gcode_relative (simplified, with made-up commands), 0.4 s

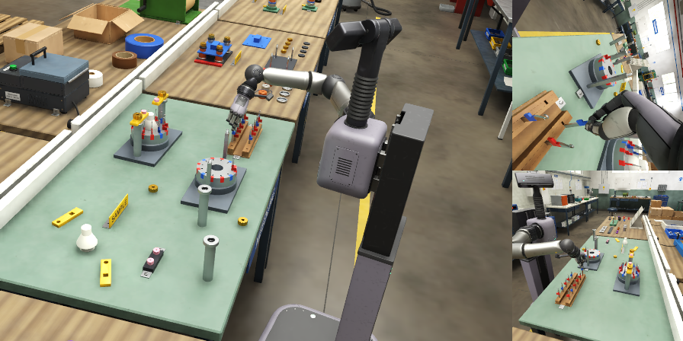R 495 -171 103, 26 4 -97, -15 99 0, 0, tips 12 32 105, 14 45 106, 5 37 61, -9 34 55. Base. Camera -157 1504 1000, 27 -82 -51, -92 -37 11

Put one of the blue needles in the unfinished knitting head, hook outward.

G91 G1 X12.4 Y79.3 Z33.8 A1.1 B0.3 C-9.1 S0.0
